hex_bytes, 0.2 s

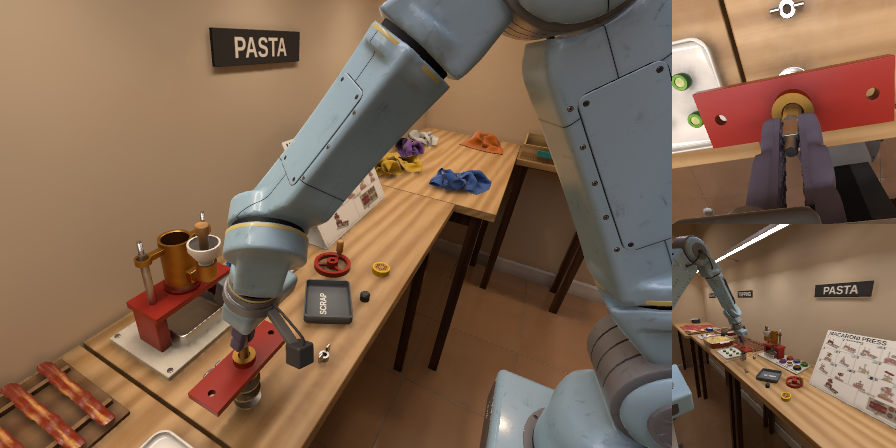R -103 380 349, -24 96 13, 48 0 88, 9. Base. Camera 528, 3 48 87, 100 -7 0

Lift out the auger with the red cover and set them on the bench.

7DB7FA892800800800FFF800800800
